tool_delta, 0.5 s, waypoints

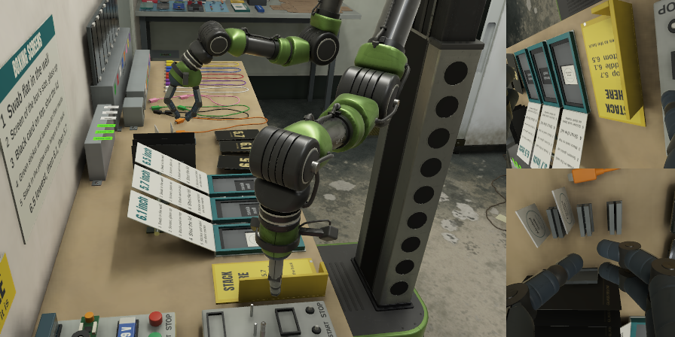R -177 565 1281, -8 99 -6, 99 9 13, 13, tips 0 -16 145, 12 14 146, -12 14 146. L 75 521 647, 14 77 62, -18 64 -75, 126, tips 0 75 145, 12 -74 147, -12 -74 147. Base. Camera 1463, 2 50 87, 100 -5 0

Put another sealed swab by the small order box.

R524469506507524483499t500500500i500500500m500500500 L500500500500500500500 B500500500
